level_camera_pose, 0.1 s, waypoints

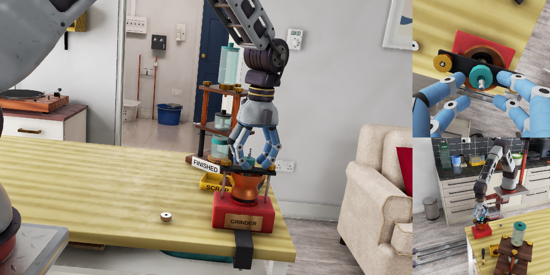R 138 280 851, 1 100 1, 95 -1 31, 42, tips 19 -29 147, 18 29 147, -18 24 146, -18 -24 146. Base. Camera 454, 3 26 96, 100 -10 0
R535570463501600501595499531042t500500500i500500500m500500500r500500500 B500500500

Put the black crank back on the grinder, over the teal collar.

R535569463501600501595499531039t500501500i500499500m500502500r500497501
